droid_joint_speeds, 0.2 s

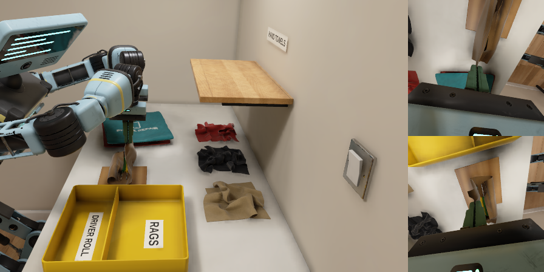R joints 142 23 -85 89 106 -102 -21, 524 -85 162, -2 1 -100, -100 0 2, 2. L joints 141 22 -83 88 105 -104 -21, 525 82 170, -1 1 -100, -100 0 1, 2. Torso joints 273. Base. Camera 627 -1196 661, 12 91 -40, 99 -10 5

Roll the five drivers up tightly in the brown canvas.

[0.00, 0.00, 0.00, 0.00, 0.00, 0.00, 0.00, 0.96, 0.00, 0.00, 0.00, 0.00, 0.00, 0.00, 0.00, 0.95, 0.000, 0.000, 0.000, 0.00]
